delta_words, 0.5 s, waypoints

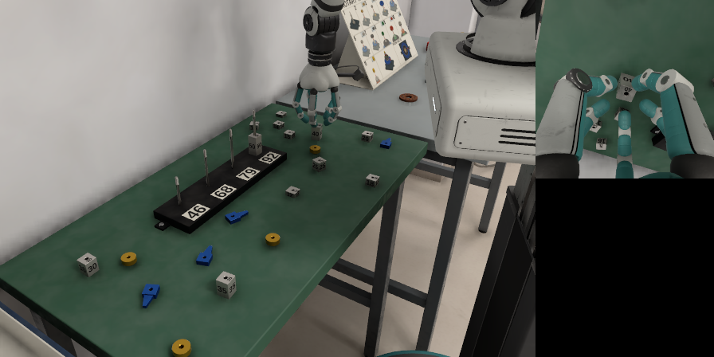R 122 539 1169, 0 100 0, -84 0 -55, 41, tips 0 -29 147, 27 -9 146, 17 23 146, -17 23 147, -27 -9 146. Base. Camera 599, -1 53 85, 100 2 0

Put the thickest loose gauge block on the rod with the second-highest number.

R down 34 tipaway 0t500500500i500500500m500500500r500501500l500500500 B500500500
